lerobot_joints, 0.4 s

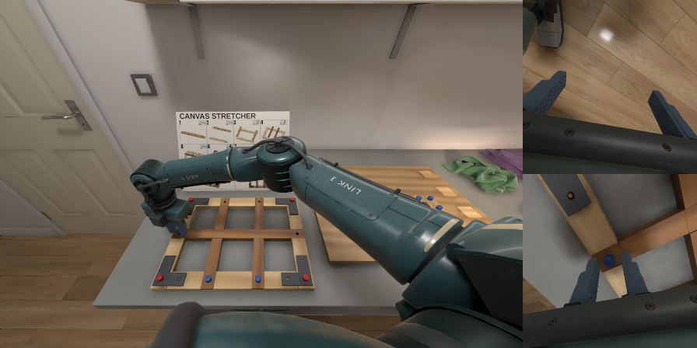R joints 84 -9 -103 56 -88 77 100, 492 97 869, 0 0 -100, -57 -82 0, 30. L joints -15 31 -54 41 -146 8 -154, 21 369 402, 1 -1 -100, -1 100 -1, 110. Torso joints 403. Base. Head -20 39. Camera 110 -29 1342, 73 -27 -63, -34 -94 0
{"right_j1.pos": 84.3, "right_j2.pos": -9.2, "right_j3.pos": -102.9, "right_j4.pos": 55.6, "right_j5.pos": -87.8, "right_j6.pos": 77.0, "right_j7.pos": 100.0, "right_grip.pos": 27, "left_j1.pos": -15.1, "left_j2.pos": 30.7, "left_j3.pos": -54.1, "left_j4.pos": 40.7, "left_j5.pos": -145.6, "left_j6.pos": 7.9, "left_j7.pos": -154.0, "left_grip.pos": 100, "t1.pos": 402.8, "forward.pos": 0.0, "left.pos": 0.0, "turn_left.pos": 0.0, "pan.pos": -20.0, "tilt.pos": 39.2}

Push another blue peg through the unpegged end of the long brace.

{"right_j1.pos": 90.5, "right_j2.pos": 3.8, "right_j3.pos": -101.0, "right_j4.pos": 74.8, "right_j5.pos": -86.5, "right_j6.pos": 79.6, "right_j7.pos": 105.4, "right_grip.pos": 27, "left_j1.pos": -15.1, "left_j2.pos": 30.7, "left_j3.pos": -54.0, "left_j4.pos": 40.7, "left_j5.pos": -145.6, "left_j6.pos": 7.9, "left_j7.pos": -154.0, "left_grip.pos": 100, "t1.pos": 402.8, "forward.pos": 0.0, "left.pos": 0.0, "turn_left.pos": 0.0, "pan.pos": -19.9, "tilt.pos": 39.3}
